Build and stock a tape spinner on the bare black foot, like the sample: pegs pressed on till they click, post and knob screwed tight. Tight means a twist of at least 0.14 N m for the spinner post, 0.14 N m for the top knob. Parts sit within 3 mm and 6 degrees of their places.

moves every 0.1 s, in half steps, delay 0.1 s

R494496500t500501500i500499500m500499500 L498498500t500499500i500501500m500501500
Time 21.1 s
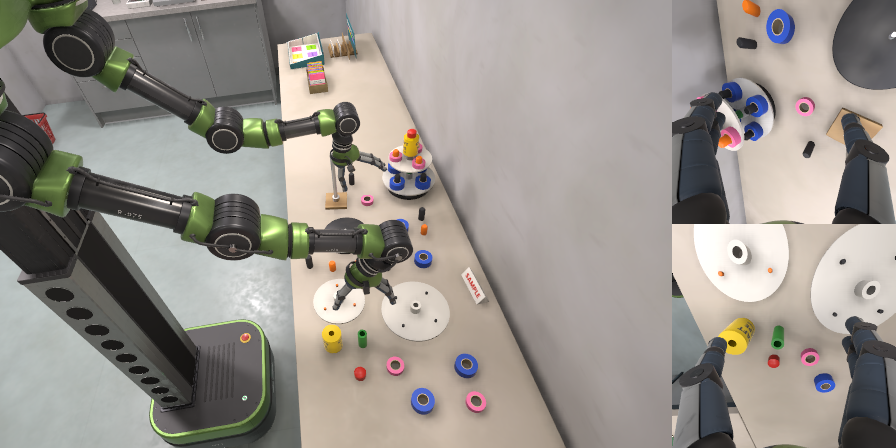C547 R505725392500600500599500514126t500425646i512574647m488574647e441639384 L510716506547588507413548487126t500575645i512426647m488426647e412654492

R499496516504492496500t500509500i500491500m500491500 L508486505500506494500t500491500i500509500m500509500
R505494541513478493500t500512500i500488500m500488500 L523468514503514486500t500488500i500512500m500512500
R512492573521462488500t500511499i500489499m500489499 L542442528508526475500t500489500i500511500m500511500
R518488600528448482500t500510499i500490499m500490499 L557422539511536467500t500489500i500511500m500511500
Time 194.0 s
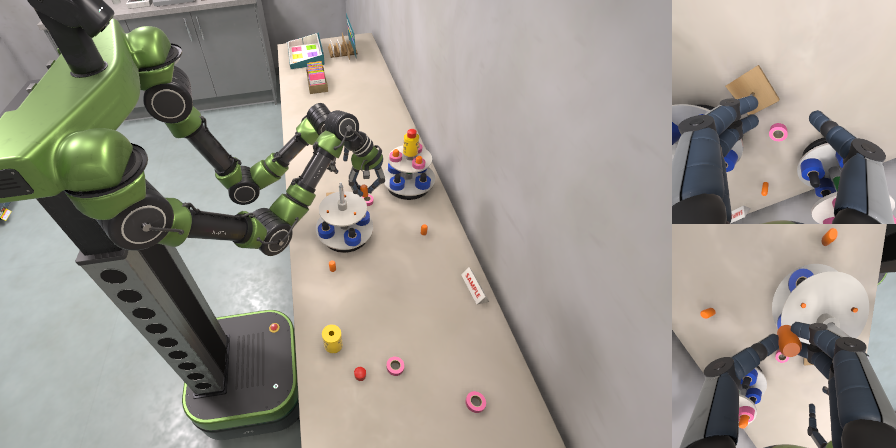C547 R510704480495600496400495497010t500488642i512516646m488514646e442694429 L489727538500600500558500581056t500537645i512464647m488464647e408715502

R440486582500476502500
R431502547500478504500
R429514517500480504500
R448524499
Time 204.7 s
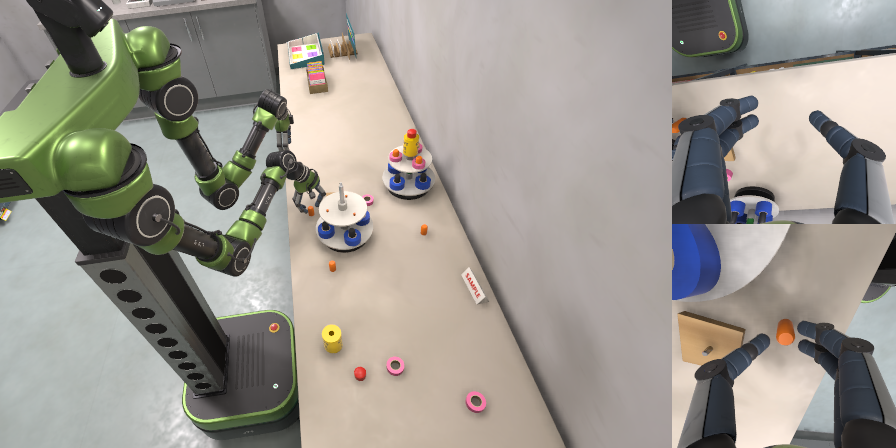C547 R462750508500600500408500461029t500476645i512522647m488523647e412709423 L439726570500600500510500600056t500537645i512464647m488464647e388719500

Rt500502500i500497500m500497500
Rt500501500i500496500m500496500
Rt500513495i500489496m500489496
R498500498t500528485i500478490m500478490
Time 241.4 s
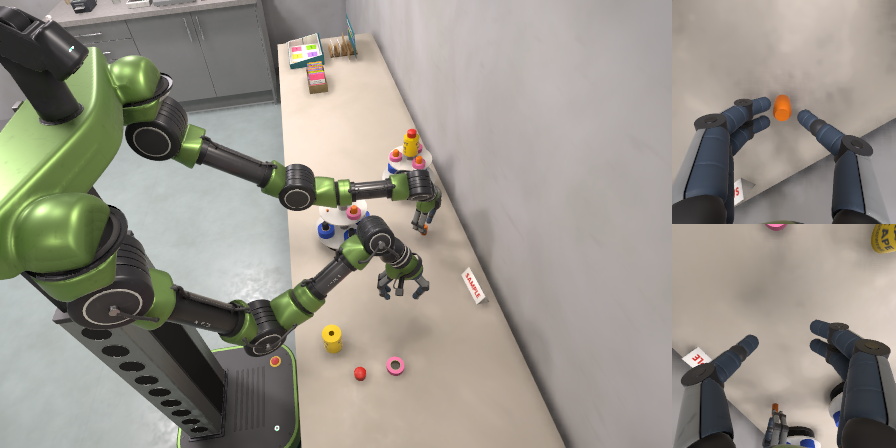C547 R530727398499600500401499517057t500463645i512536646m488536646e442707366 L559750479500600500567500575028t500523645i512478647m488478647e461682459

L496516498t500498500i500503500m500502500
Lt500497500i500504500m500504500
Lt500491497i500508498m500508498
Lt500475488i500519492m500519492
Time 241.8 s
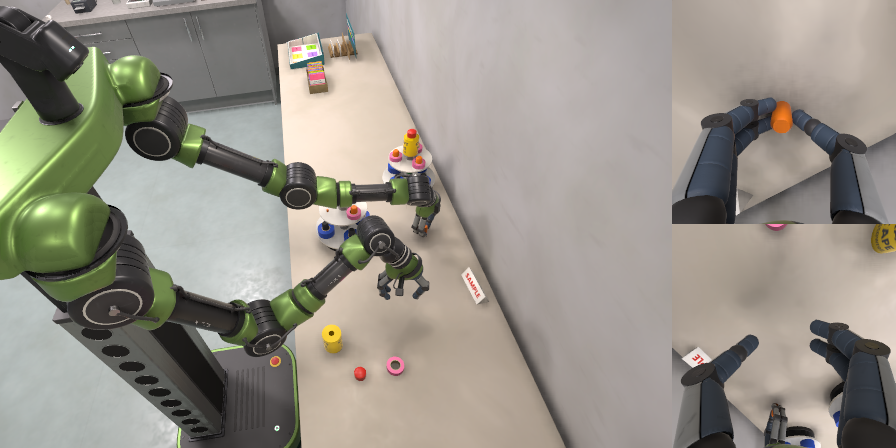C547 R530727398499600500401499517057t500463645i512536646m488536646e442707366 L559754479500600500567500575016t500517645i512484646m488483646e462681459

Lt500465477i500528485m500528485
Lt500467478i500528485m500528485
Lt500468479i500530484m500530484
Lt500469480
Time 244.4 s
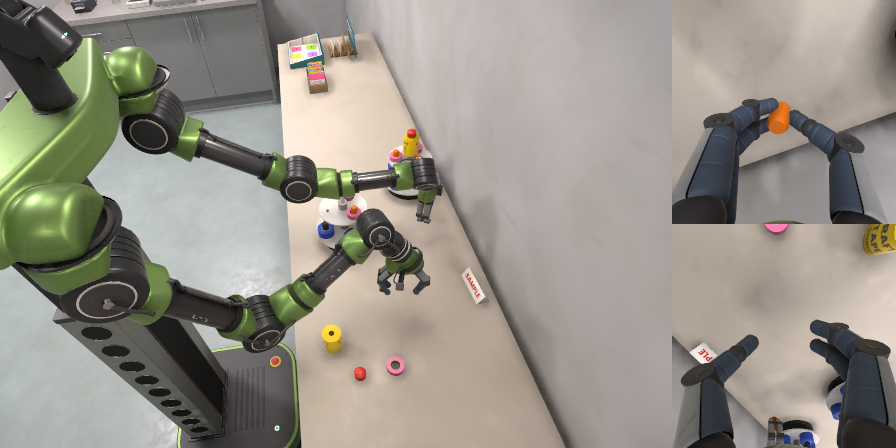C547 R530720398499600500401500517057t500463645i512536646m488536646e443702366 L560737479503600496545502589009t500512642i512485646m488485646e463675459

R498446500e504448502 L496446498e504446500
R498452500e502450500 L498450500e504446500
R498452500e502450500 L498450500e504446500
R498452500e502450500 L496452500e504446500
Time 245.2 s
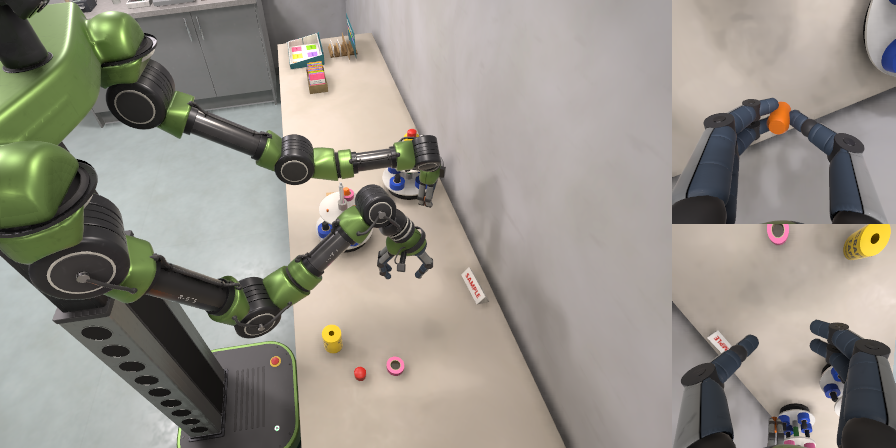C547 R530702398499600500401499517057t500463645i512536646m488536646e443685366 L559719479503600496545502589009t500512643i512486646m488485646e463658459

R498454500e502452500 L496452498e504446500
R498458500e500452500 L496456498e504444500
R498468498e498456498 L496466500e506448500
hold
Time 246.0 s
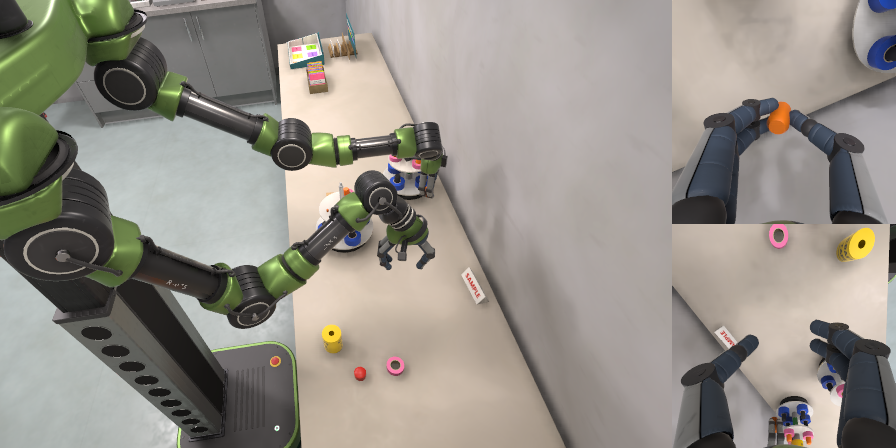C547 R530693398499600500401499517057t500463645i512536646m488536646e442673365 L559710479503600496545502589009t500512643i512486646m488485646e463646459

hold
L472488498
L446478498500502498500t500471483i500531482m500531482
L412468498500504498500
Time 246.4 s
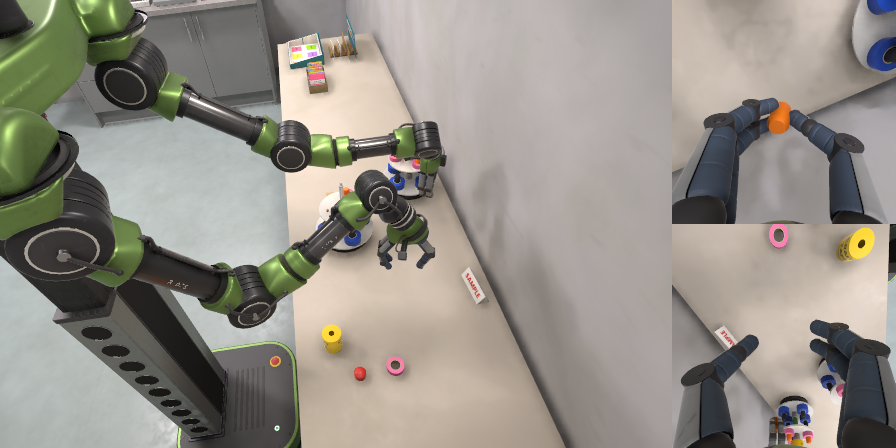C547 R530693398499600500401499517057t500463645i512536646m488536646e442673366 L557709479503600496546502589009t500512643i512486646m488485646e462648459

L392458497500506500500
L380454496500506502500
L376454496500506502500
L376456498500506502500
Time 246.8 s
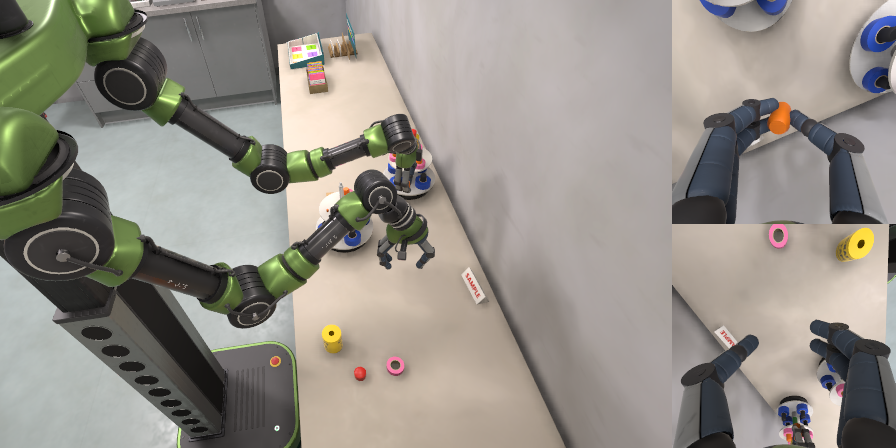C547 R530693398499600500401499517057t500463645i512536646m488536646e442673366 L539702479504600496548501587009t500512643i512486646m488485646e446664458

L376456498500506502500
L378454498500506502500
L378454498500506502500
L376454498500506502500
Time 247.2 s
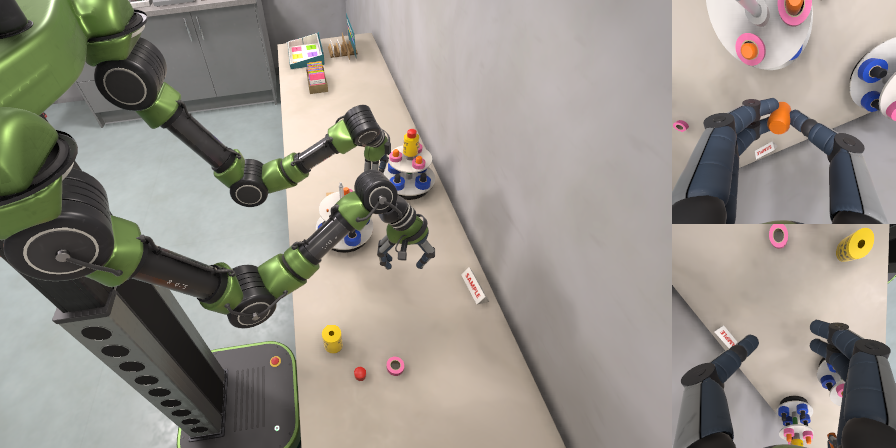C547 R530693398499600500401499517057t500463645i512536646m488536646e442673366 L517694478504600496552501586009t500512643i512486646m488485646e430675458

L376454498500506502500
L378456496500506502500
L380464496500506502500
L392488497500502502500
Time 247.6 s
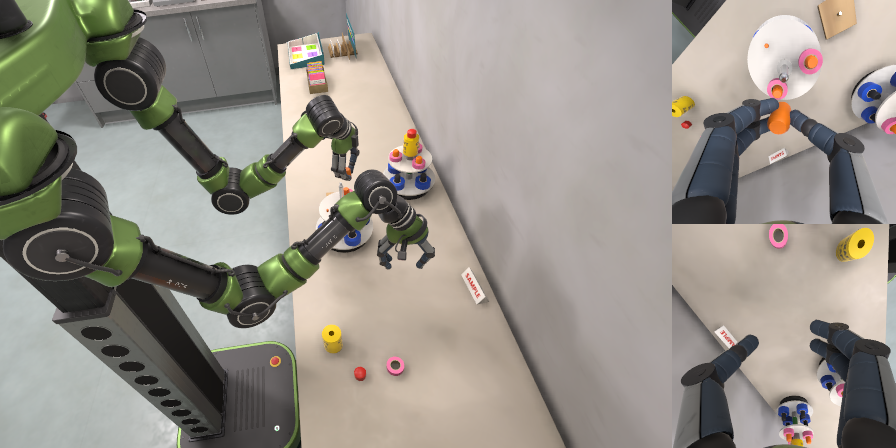C547 R530693398499600500401499517057t500463645i512536646m488536646e443673366 L495686478504600496555501584009t500512643i512486646m488485646e416681457

L408516498500498502500
L438556498500492502500
L464588500500488502500
L484602499500486502500
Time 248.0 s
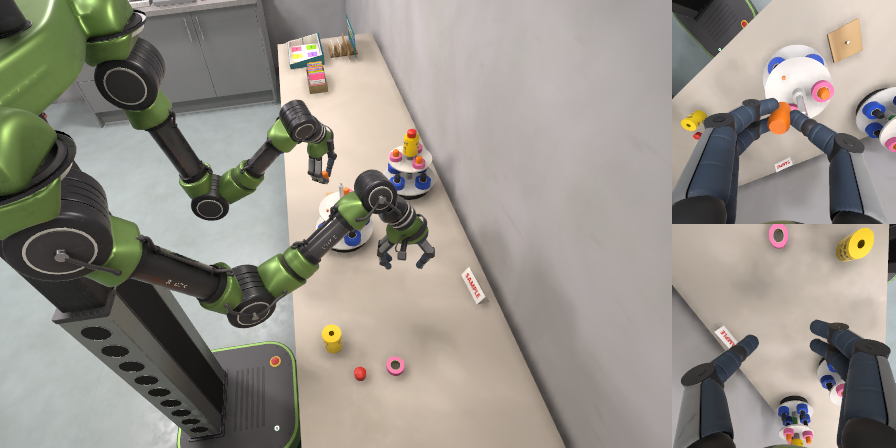C547 R530693398499600500401499517057t500463645i512536646m488536646e443673366 L480691478503600496553502585009t500512643i512486646m488485646e401684456

L492596499500486500500
L496572498500490500500
L498550498500492498500
L498526498
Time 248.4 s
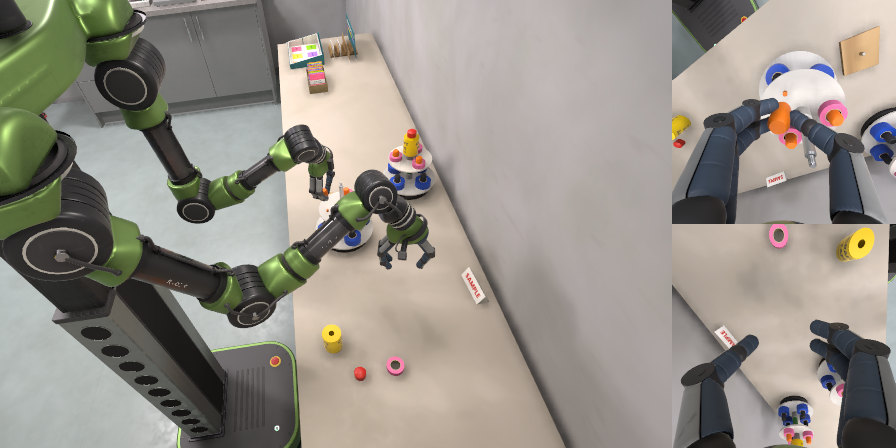C547 R530693398499600500401499517057t500463645i512536646m488536646e443673366 L479707478503600496547502588009t500512643i512486646m488485646e391685455

hold
hold
hold
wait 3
L500514502496500502500
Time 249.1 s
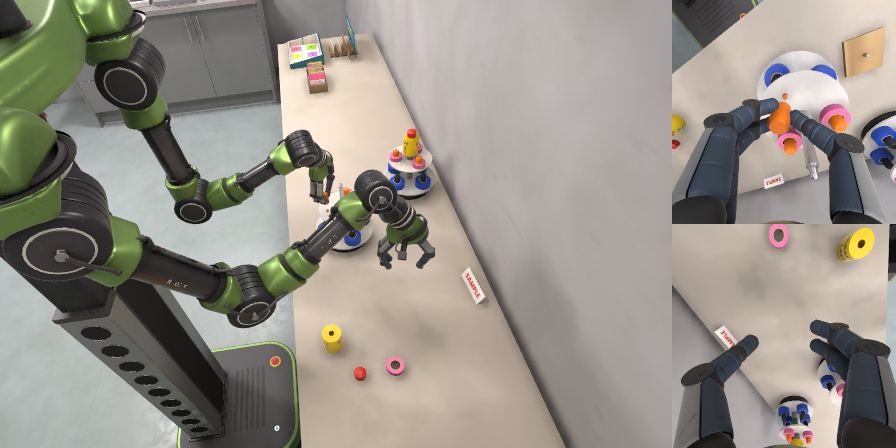C547 R530693398499600500401499517057t500463645i512536646m488536646e443673366 L479710478503600496545502589009t500512643i512486646m488485646e389686454

L500532506492500501500
L500542506492500501500t500471484i500531482m500531482
L498542502
L500540500
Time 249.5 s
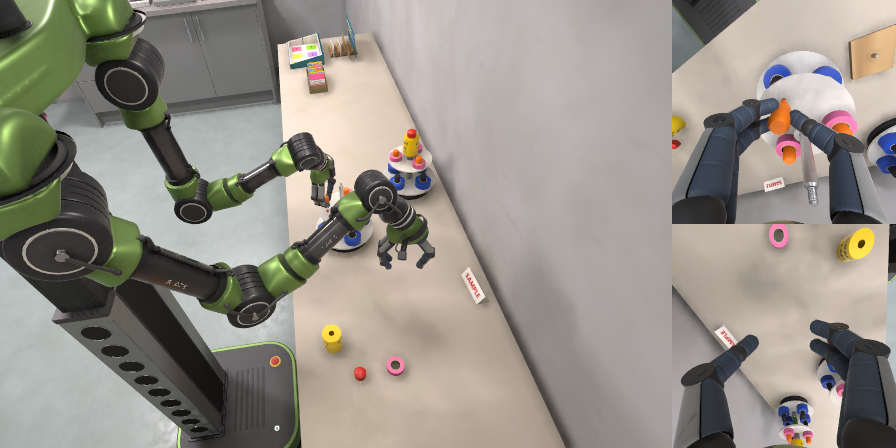C547 R530693398499600500401499517057t500463645i512536646m488536646e443673366 L480715479502600492545506589010t500513643i512486645m488486645e389686454

L500538500
L500536500
L500530500
L498524498
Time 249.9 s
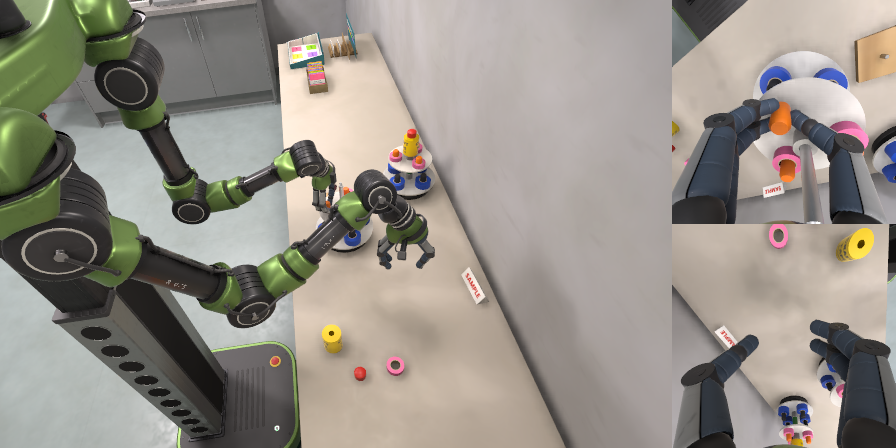C547 R530692398500600500401500517057t500463645i512536646m488536646e443673366 L480721479503600492545506589009t500513643i512487645m488486645e388686454

Lt500467478i500528486m500528486
hold
L498514500
hold
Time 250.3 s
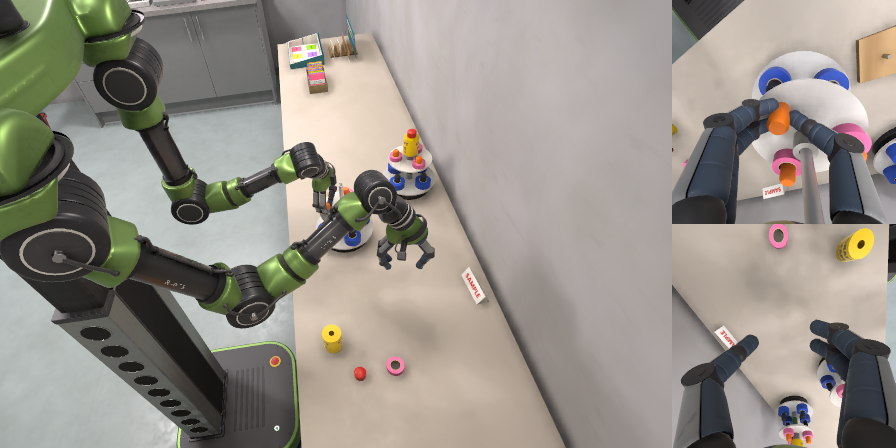C547 R530693398499600500401499517057t500463645i512536646m488536646e443673366 L480722479503600492545506589009t500512642i512486645m488485645e387686454

R498502498 L498512500
R495520484500504500500 L498504498
R492544465500510500500 L498496498t500475486i500523490m500523490
R490570443500516500500 L498492498t500491496i500508497m500508497
R487586427500520498500 Lt500501500i500499500m500499500
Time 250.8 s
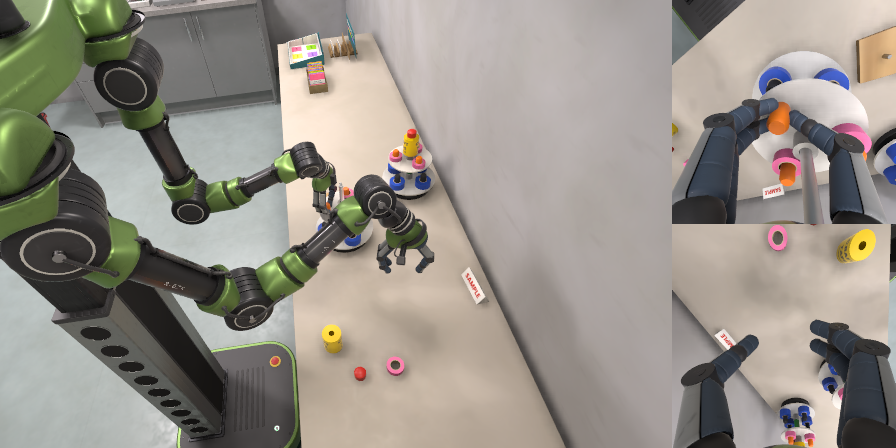C547 R529696395499600500402499519057t500463645i512536646m488536646e441674364 L480722479502600492545506589009t500512642i512485646m488485646e388686454

R481598419500522498500 Lt500502500i500499500m500499500
R482600417500522498500 L496494498t500503500i500498500m500498500
R482602417500522500500 L496476500t500503500i500497500m500497500
R484602417500524500500 L496454502t500506501i500494500m500495500
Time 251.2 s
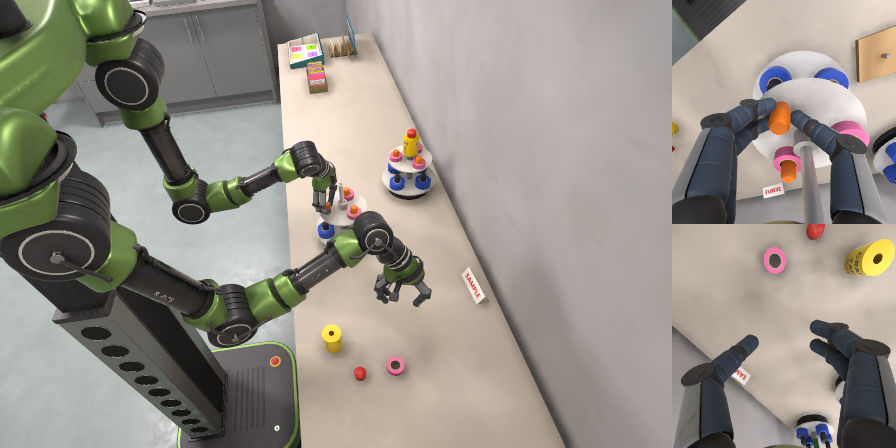C547 R527713382500600500405500532057t500463645i512536646m488536646e432679357 L480721478503600492545506589016t500516643i512483646m488482646e387686454

R483604419500524500500 L491442511t500508502m500495500
R483604425500522498500 L480442525500496502500t500506502m500497500
R486600439498520498500 L463456548502490502500
R489592455498516498500 L449468569504486502500t500506500i500495500m500495500
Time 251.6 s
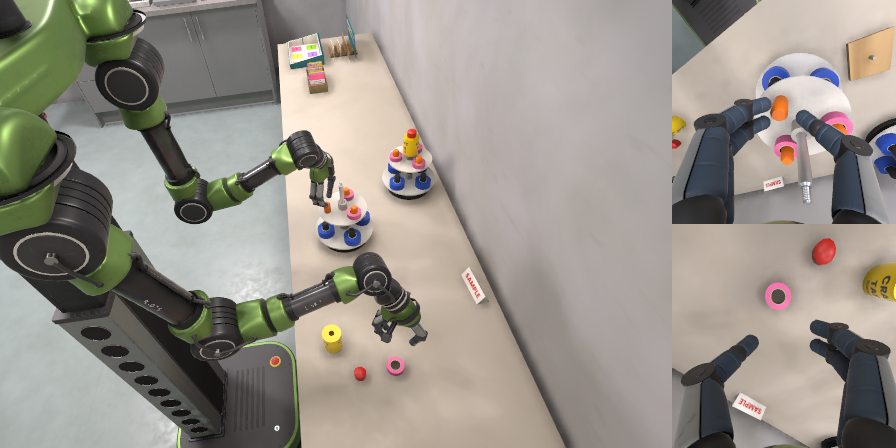C547 R524731367500600500411500545057t500463645i512536646m488536646e426682352 L478713480502600492545506589028t500523645i512478646m488477646e389686454

R494572474498512498500 L436476586504482502500t500514500i500487500m500487500
R495550490 L430478593504482502500t500516500i500484500m500484500
R496526498 L427480597504480502500m500488500
R498510500 L427480597506480502500
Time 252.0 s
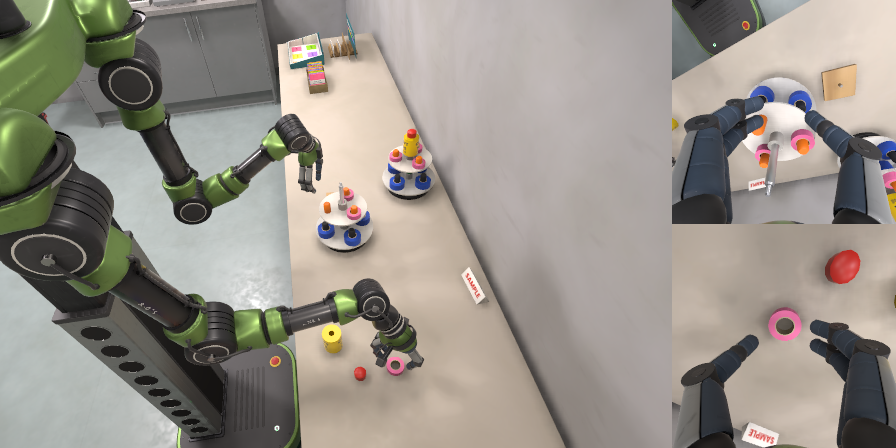C547 R523746361501600500415501552057t500463645i512536646m488536646e424682350 L468707494502600494536505593051t500535645i512467646m488467647e387686454

R498502500500500500500 L429478597506480502500
L429478595506480502500
L429482595506480502500
L432490592506480502500
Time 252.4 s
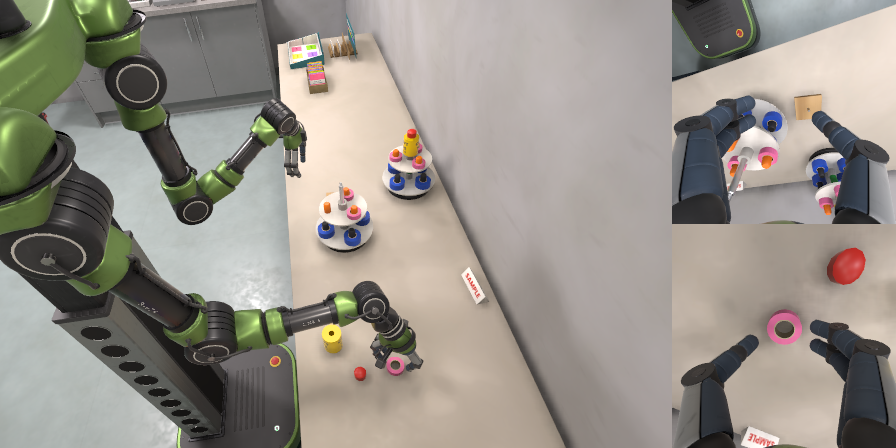C547 R523747362501600500415501552057t500463645i512536646m488536646e424682350 L456704512502600496524503597062t500540645i512461646m488461646e386686454

L443508578506482502500
L454524559504486504500
L472534534504490502500
L485532515
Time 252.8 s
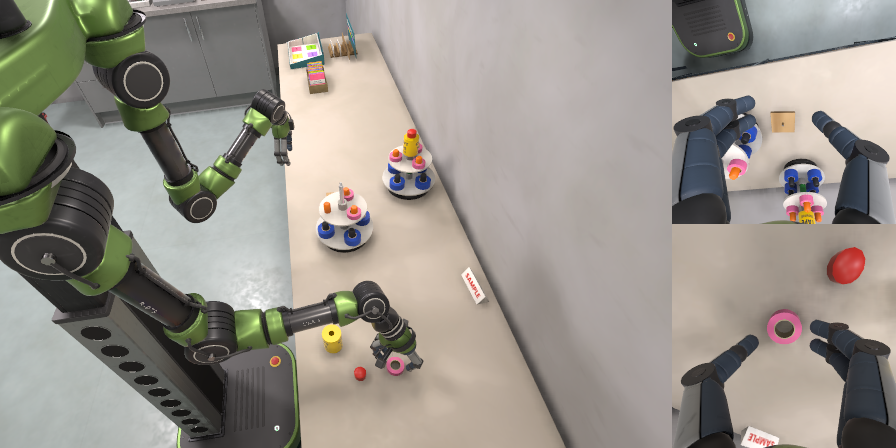C547 R523747362501600500415501552057t500463645i512536646m488536646e424682350 L445704527501600499513501599062t500540645i512461646m488461646e388686455

L496522502
hold
hold
hold
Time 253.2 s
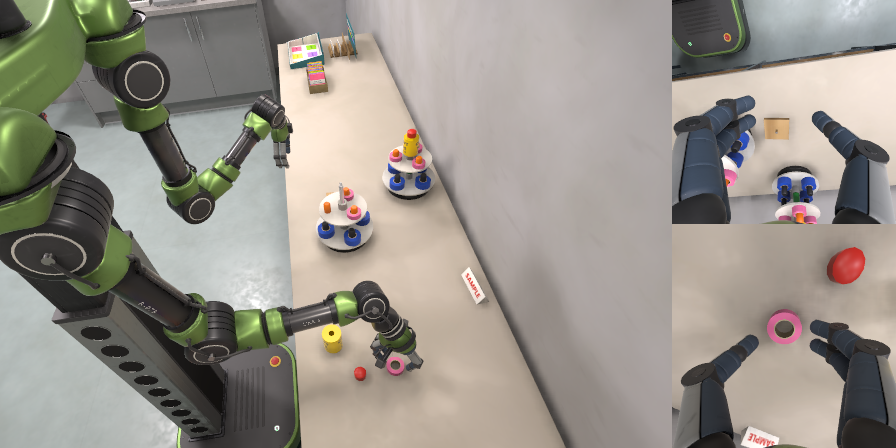C547 R523747362501600500415501552057t500463645i512536646m488536646e424682350 L444709529500600500510500599062t500540645i512461646m488461646e386686454

L498498500
hold
R498510498
R500530498
R500542498502502500500t500508500i500492500m500492500
R500542498t500501500i500499500m500499500
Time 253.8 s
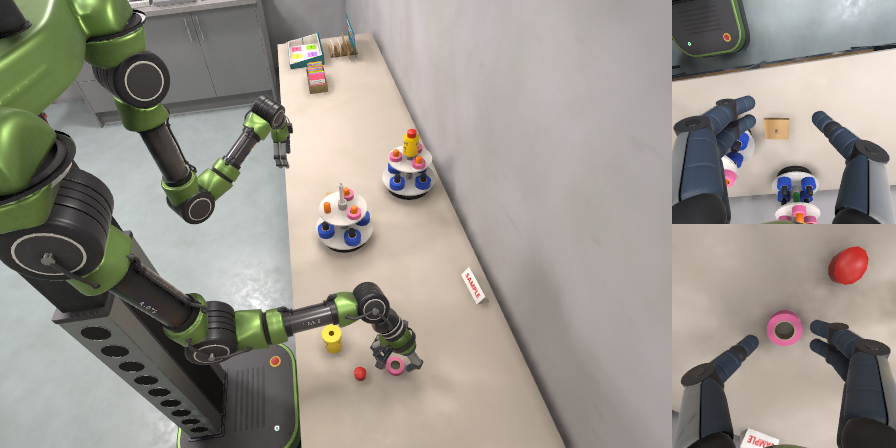C547 R523749362501600500415501552057t500463645i512536646m488536646e425682350 L444709529500600500510500599062t500540645i512461646m488461646e386686454

R500530498t500505500i500496500m500496500
R500516500500500500500t500504500i500495500m500495500
R498504500i500495500m500495500
Rt500504500i500495500m500495500
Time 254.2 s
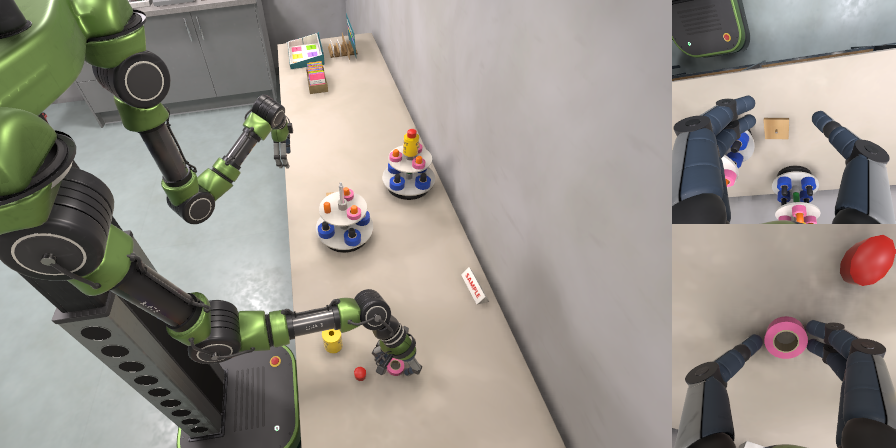C547 R524755361500600500415500553047t500468645i512532646m488532646e426682351 L444709529500600500510500599062t500540645i512461646m488461646e387686454

Rt500504500i500495500m500496500
Ri500497500
Rt500507498i500495499m500495499
Rt500510497i500492498m500493498
hold
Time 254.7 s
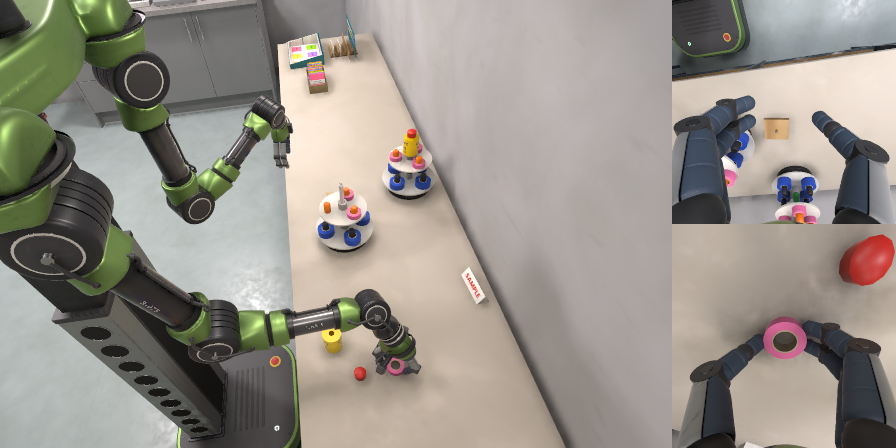C547 R523755362500600500415500553039t500472645i512528647m488528647e426682351 L444709529500600500510500599062t500540645i512461646m488461646e387686454

Rt500510498i500491498m500491498
R498486500
R496460502
R489436517
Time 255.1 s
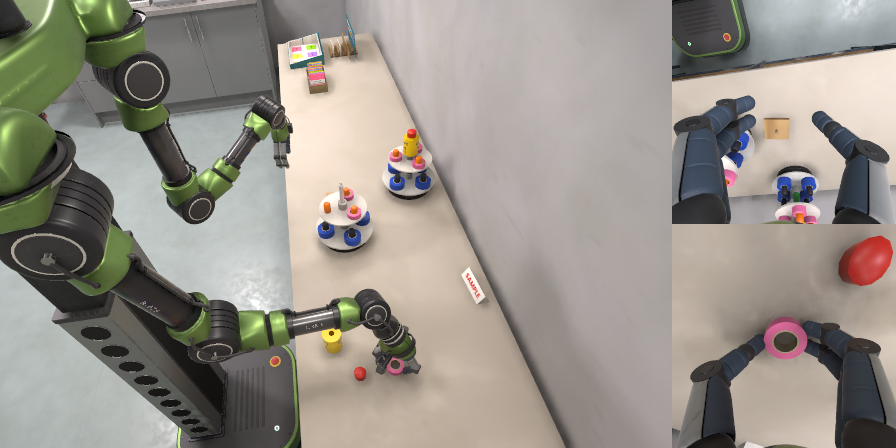C547 R523754362500600500415500553038t500473645i512528646m488527646e426682351 L444709529500600500510500599062t500540645i512461646m488461646e387686454

R475422542
R457424569500502500500
R444434588
R439442600
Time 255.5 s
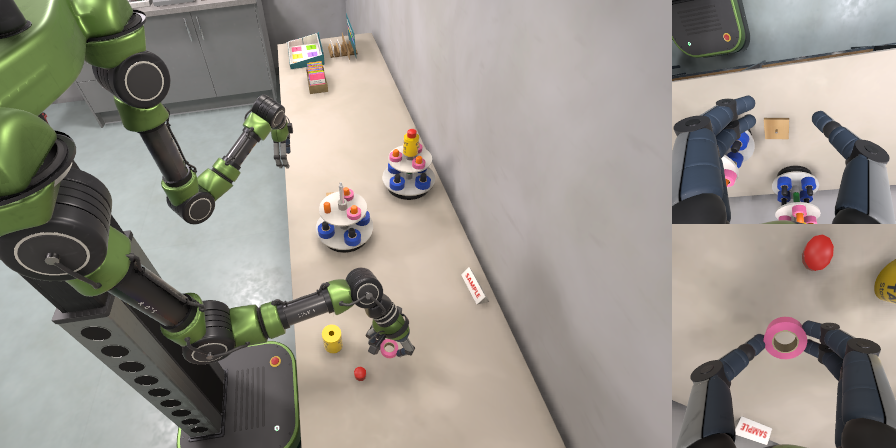C547 R519741370501600500415500553038t500473645i512528646m488527646e422683351 L444709529500600500510500599062t500540645i512461646m488461646e386686454

R439448604500502502500
R439450604
R439450604502504502500 L498498498
R437448602
